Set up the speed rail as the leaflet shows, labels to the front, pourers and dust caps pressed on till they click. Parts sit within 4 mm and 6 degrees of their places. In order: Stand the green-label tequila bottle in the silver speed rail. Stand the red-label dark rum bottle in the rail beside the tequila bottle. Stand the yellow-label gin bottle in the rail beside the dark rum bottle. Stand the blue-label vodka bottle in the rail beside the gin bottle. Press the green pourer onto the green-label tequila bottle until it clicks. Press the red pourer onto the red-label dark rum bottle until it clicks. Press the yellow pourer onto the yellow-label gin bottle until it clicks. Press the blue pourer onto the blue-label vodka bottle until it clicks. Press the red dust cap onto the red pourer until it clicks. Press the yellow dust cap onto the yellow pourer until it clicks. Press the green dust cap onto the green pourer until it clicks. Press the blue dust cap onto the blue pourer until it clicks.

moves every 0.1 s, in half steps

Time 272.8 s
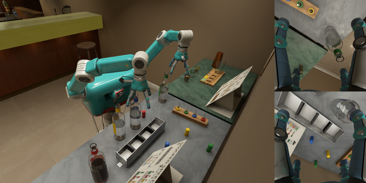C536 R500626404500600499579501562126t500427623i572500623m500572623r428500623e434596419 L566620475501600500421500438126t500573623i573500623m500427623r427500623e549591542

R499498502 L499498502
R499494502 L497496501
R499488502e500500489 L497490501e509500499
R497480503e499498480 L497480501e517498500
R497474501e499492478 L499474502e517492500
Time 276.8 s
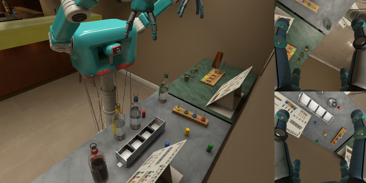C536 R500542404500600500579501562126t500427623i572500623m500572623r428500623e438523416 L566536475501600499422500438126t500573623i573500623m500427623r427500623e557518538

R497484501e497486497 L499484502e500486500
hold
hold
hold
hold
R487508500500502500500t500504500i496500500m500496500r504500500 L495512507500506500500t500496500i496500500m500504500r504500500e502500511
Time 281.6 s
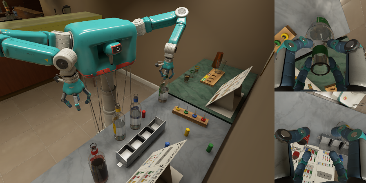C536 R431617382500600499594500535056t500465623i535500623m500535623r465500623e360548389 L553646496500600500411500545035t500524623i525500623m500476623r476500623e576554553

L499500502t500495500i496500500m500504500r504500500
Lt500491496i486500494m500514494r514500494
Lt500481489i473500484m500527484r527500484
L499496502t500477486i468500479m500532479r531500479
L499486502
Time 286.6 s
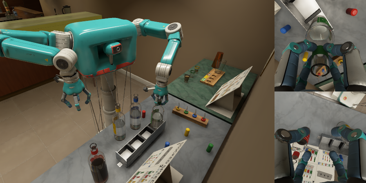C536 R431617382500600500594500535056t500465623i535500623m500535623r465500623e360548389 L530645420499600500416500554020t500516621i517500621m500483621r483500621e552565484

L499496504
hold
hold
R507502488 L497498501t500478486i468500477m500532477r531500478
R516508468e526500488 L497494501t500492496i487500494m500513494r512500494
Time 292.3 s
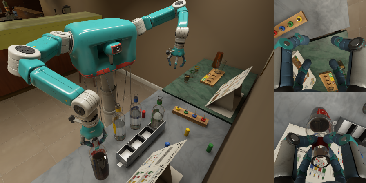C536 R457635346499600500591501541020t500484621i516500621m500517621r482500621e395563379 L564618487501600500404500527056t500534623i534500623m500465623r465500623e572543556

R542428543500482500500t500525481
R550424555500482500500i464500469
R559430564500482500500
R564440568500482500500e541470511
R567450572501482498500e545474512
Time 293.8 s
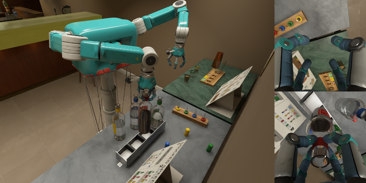C536 R510619399499600500559501581020t500484621i516500621m500517621r483500621e437556394 L564618487500600500404500527056t500534623i534500623m500465623r465500623e572543556

R533502531501490498500e536510524
R520498520501492498500e520504516
R509494510
Ri464501471r538501466
Ri464501471r538501466
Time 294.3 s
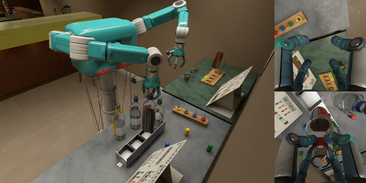C536 R514621402500600500555500583020t500484621i516500621m500517621r483500621e442558398 L564618487500600500404500527056t500534623i534500623m500465623r465500623e572543556

Ri464501470r538501465
Ri464501470r538501465
Ri464501470r538501465
Ri464501470r538501465
R496490505i464501471r538501465
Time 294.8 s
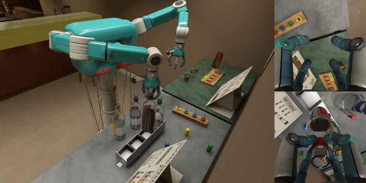C536 R514621402500600500555500583020t500484621i516500621m500517621r483500621e442558398 L564618487500600500404500527056t500534623i534500623m500465623r465500623e572543556

Ri464501471r538501465
R497490503498500499500i464502471r538501465
Ri464502471r538501465
Ri465502471r538502465
R500492504500498500500i465502471r538502465
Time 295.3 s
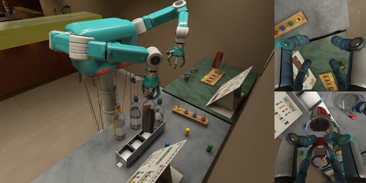C536 R514620402500600499555500584020t500484621i516500621m500517621r483500621e442557398 L564618487500600500404500527056t500534623i534500623m500465623r465500623e572543556

R503492510500494500500i465502471r538502465
R503498514500492500500i465502471r538502465
R501508509i465502472r538502465
R499520504i465502472r538502465
R497530501i465502472r538502465
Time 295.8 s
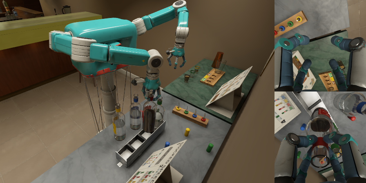C536 R515625404500600500552500586020t500484621i516500621m500517621r483500621e443560399 L564618487500600500404500527056t500534623i534500623m500465623r465500623e572543556

R497536501i465502472r538502465
R497536503i465502472r538502465
R497534503i465502472m499462465r538502465
R499532504i465502472r538502465e506518502
R497532501i465502472r538502465e505518504 Le501500498
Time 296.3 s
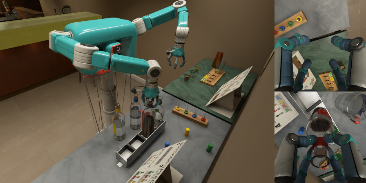C536 R515637403500600500552500586020t500484621i516500621m500517621r483500621e444566399 L564618487500600500404500527056t500534623i534500623m500465623r465500623e572543556

R497532503i465502472r538502464e504518501
R497528503i465502472m499462464r538502464e504518501
R499518504i465502472r538502464e506514502
R499510504i465502472r538502465e501508503
R497506503i465502472r538502465e502504501
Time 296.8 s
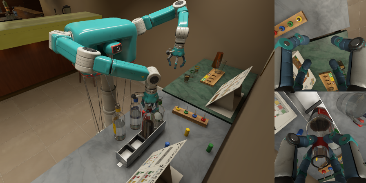C536 R515645403500600500552500586020t500484621i516500621m500517621r483500621e445571399 L564618487500600500404500527056t500534623i534500623m500465623r465500623e572543556

R497502501i465502473r538502465
Ri465502473r538502465
Ri465502473r538502465
Ri465503473r538502465
R499494504i465503473r538502465
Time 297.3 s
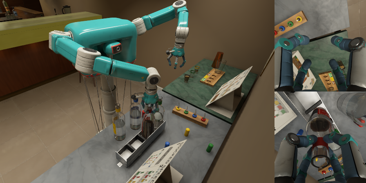C536 R515645403500600500552500586020t500484621i516500621m500517621r483500621e445571399 L564618487500600500404500527056t500534623i534500623m500465623r465500623e572543556

R499498504t500514492i480502489m500476486r523502486
R499496504t500500501i499500500m500499500r501500500
R497486503500498500500t500499500i501500500m500501500r499500500
R497472501500494500500t500498500i502500500m500502500r498500500
R497452501500486500500t500497499i503500499m500503499r498500499
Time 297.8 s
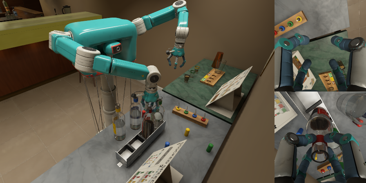C536 R515642403500600500549500587025t500481621i518500622m500520622r479500622e445570399 L564618487500600500404500527056t500534623i534500623m500465623r465500623e572543556

R497434501500478500500t500491500i510500500m500509500r492500500
R493432502500474500500t500485501i515500501m500513501r486500500
R482446504500472500500t500488502m500512502r485500501
R459458502500470500500t500492501i509500501r491500501
R428466504500470500500t500497501i505500501m500505501r497500501e436462459
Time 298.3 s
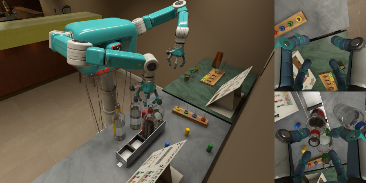C536 R509628404500600499525501597053t500467623i532500623m500533623r464500623e440562395 L564618487500600500404500527056t500534623i534500623m500465623r465500623e572543556

R398474505500470500500e414460451
R376488506500470500500e395470449
R371504508502472501500e395486455
R381518510502474501500e404498465
R407522509502478501500e425504477
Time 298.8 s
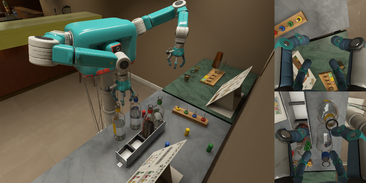C536 R478628405501600500499500600055t500466623i534500623m500534623r465500623e413555383 L564618487500600500404500527056t500534623i534500623m500465623r465500623e572543556

R436516506499484502500e451500488
R464508506499490502500
R486502503
hold
hold
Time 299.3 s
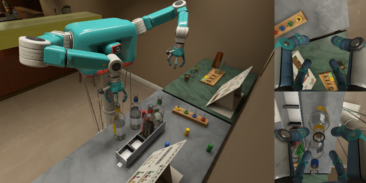C536 R471631405500600500493500600055t500466623i534500623m500534623r465500623e406555382 L564618487500600500404500527056t500534623i534500623m500465623r465500623e572544556

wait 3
R499498502
hold
hold
R501510498t500505500i495500500m500494500r505500500
R503524497501500498500
R503538499t500505500i495500500r505500500
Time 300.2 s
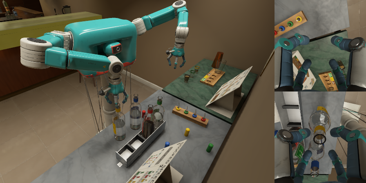C536 R472633405500600500493500600049t500469623i531500623m500531623r468500623e407557381 L564618487500600500404500527056t500534623i534500623m500465623r465500623e572544556

R500548500t500501500i499500500m500498500r502500500
R499548502t500507498i489500497m500489497r511500497
R499542502t500502500i498500500m500498500r503500500
R497528501t500507498i490500497m500490497r510500497
R497516501t500498501i503500501m500503501r498500501
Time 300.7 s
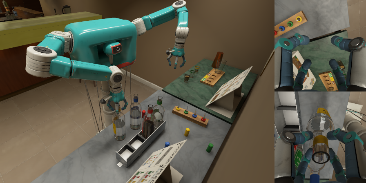C536 R472645405500600500493500600036t500475622i525500622m500524622r475500622e409565381 L564618487500600500404500527056t500534623i534500623m500465623r465500623e572544556

Rt500498501
R499500502
Ri502500501
hold
Rt500505500i496500500m500496500r504500500
R499500502t500512500i489500500m500489500r511500500
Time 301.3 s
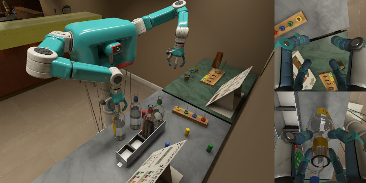C536 R472646405500600500493500600037t500475623i526500623m500525623r475500623e409565381 L564618487500600500404500527056t500534623i534500623m500465623r465500623e572544556

R499502502t500509497i487500496m500487496r512500496
Rt500503500i498500500m500498500r502500500
R499498502t500503499i497500499m500496499r503500499
Rt500515493i481500491m500479490r520500490
Rt500526483i465500475m500464474r536500475
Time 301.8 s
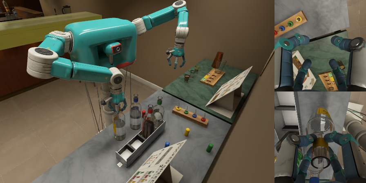C536 R472647405500600500493500600022t500483622i517500622m500519623r482500622e409566381 L564618487500600500404500527056t500534623i534500623m500465623r465500623e572544556

R498486499t500531477i460500465m500459463r541500464
R498474499499502502500t500529479i463500468m500460466r539500467
R502462501500504500500t500527481i464500470m500462468r537500469
R504452500500508500500i464500471m500462469r537500470
R509434493498516499500t500526482i465500472m500463470r536500471e497466503
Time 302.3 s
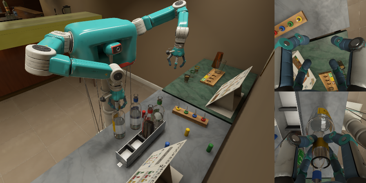C536 R473640404500600500498500600020t500484622i517500622m500518622r483500622e409563381 L564618487500600500404500527056t500534623i534500623m500465623r465500623e572544556

R514424486498526499500m500463471r536500472e498458506
R518426479500532500500i466500473m500464471r535500472e504462508
R524434475500536500500e505468508
R536444471500536500500t500525483m500464472r535500473e518480509
R546458468500536500500e530486511
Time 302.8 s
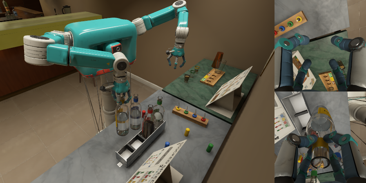C536 R480625397500600500529500596021t500484622i517500622m500518622r483500622e410554383 L564618487501600500404500527056t500534623i534500623m500465623r465500623e572543556

R559468462500536500500e544494514
R569476457500536500500e558506517
R566482460498536499500e557508519
R555484467498532499500e551508519
R539486476498522499500e537506516
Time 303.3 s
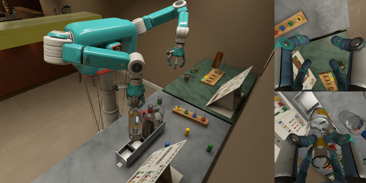C536 R497621387500600500557500582021t500484622i517500622m500518622r483500622e424556387 L564618487500600500404500527056t500534623i534500623m500465623r465500623e572543556

R524488486500514500500e527504512
Re512498507
hold
hold
R499490502
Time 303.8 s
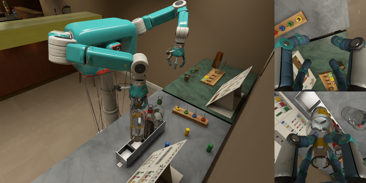C536 R499621385499600500561500579021t500484622i517500622m500518622r483500622e427556389 L564618487500600500404500527056t500534623i534500623m500465623r465500623e572543556

hold
hold
R504492506498492499500
R508494507498486499500
R506502507501490498500
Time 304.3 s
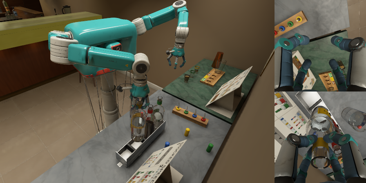C536 R501621386500600500556501583021t500484622i517500622m500518622r483500622e429557389 L564618487500600500404500527056t500534623i534500623m500465623r465500623e572543556

R501514503
R497528501
R497536501
R499538504
R498534506
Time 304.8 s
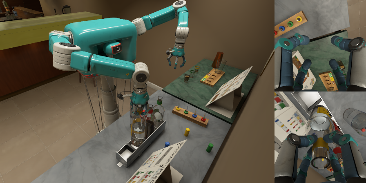C536 R501632385500600500555500583021t500484622i517500622m500518622r483500622e429562389 L564618487500600500404500527056t500534623i534500623m500465623r465500623e572543556

R499532504
R497532503e508516501
R497532503e508516503 Le500498500
R497530503e508518501
R499524504
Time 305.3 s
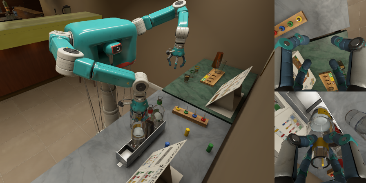C536 R501643386500600500555500583021t500484622i517500622m500518622r483500622e431568389 L564618487500600500404500527056t500534623i534500623m500465623r465500623e572543556

R497516501
R497508501
R499502504
R499498504
hold
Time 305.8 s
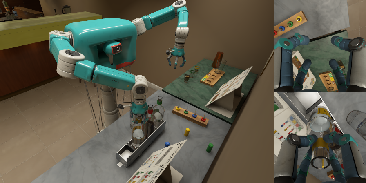C536 R501646386500600500555500583021t500484622i517500622m500518622r483500622e431571389 L564618487500600500404500527056t500534623i534500623m500465623r465500623e572543556

hold
hold
R499498502t500513493i481500489m500479488r520500489
R499494502t500500501i499500500m500499500r501500500
R499482502500502500500t500499500i501500500m500501500r499500500
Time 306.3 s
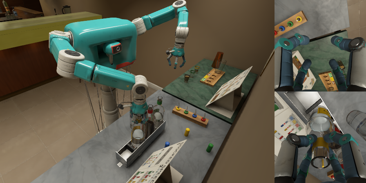C536 R501645386500600500555500583023t500482623i518500622m500519623r481500623e431571389 L564618487500600500404500527056t500534623i534500623m500465623r465500623e572543556

R499464502500506500500t500498500i502500500m500502500r498500500
R499442502500510500500t500497499i503500499m500503499r497500499
R499430504499514502500t500492500i508500500m500508500r492500500
R497438509499516502500t500483500i516500500m500514501r486500501e495460502
R496454522500516500500t500486500i516500500r487500501
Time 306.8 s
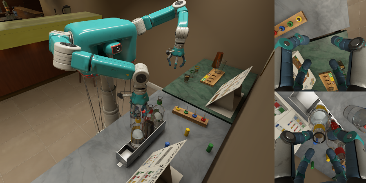C536 R500631387500600500565500576045t500470623i529500623m500528623r472500623e430563389 L564618487500600500404500527056t500534623i534500623m500465623r465500623e572543556

R494466551500516500500t500492500i509500500
R494470581500516500500i503500500
R492482610500518500500m500502500
R491494624502518501500e518476515
R486508620502516501500e525484518
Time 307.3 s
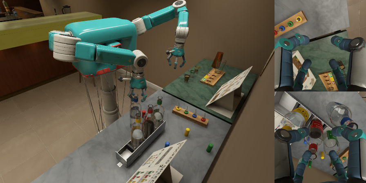C536 R499627413500600500576500565055t500466623i535500623m500534623r466500623e431555391 L564618487500600500404500527056t500534623i534500623m500465623r465500623e572543556

R485516603502514501500e525492518
R487516576500510500500e520500514
R491510548500508500500e516502510
R495504526e509500505
R497500508e503496503
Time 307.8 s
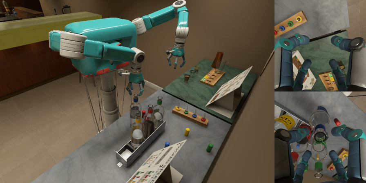C536 R496631427500600500580500559055t500466623i535500623m500534623r466500623e436554394 L564618487500600500404500527056t500534623i534500623m500465623r465500623e572543556

hold
hold
hold
hold
R497510501t500504500i496500500m500494499r505500500
R499524502
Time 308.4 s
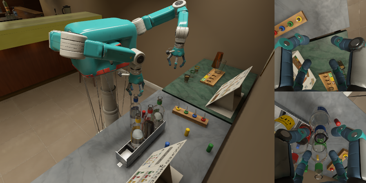C536 R496633427500600500580500559052t500467623i534500623m500532623r467500623e436554394 L564618487500600500404500527056t500534623i534500623m500465623r465500623e572543556

R499538502m500495500
R499548502t500504500i496500500m500496500r504500500
R497548501i496500500
R497540501
R499526502t500505499i493500499m500491498r509500498
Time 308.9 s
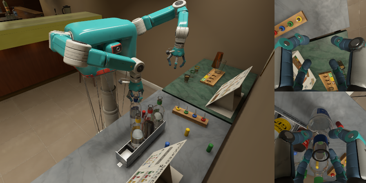C536 R496645427500600500580500560042t500472623i528500623m500527623r472500623e438562394 L564618487500600500404500527056t500534623i534500623m500465623r465500623e572543556

R499516502t500501500i499500500m500500501r501500500
Rt500505499i493500498m500493498r508500498
Rt500498501i501500501m500504501r497500501
hold
hold
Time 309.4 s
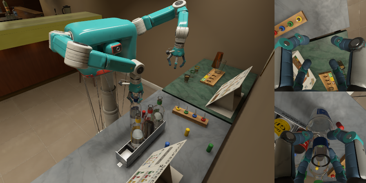C536 R496646427500600500580500560039t500473623i526500623m500526623r475500623e439563394 L564618487500600500404500527056t500534623i534500623m500465623r465500623e572543556

R499500502t500504500i497500500m500497500r503500500
R499504502t500511500i490500500m500489500r510500500
Rt500509497i488500496m500487496r513500496
Rt500502500i498500500m500498500r502500500
Rt500501500i497500500m500498500r501500500
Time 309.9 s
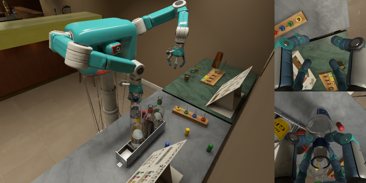C536 R496647427500600500580500560027t500480622i519500622m500520623r480500623e439564394 L564618487500600500404500527056t500534623i534500623m500465623r465500623e572543556

R497494501t500514494i482500491m500480490r520500490
R497486501t500526484i465500475m500464474r536500474
R497476501t500530477i460500464m500458463r542500463
R498464499t500528479i462500467m500460466r539500466
R494458493501498498500t500527481i464500469m500462468r538500468
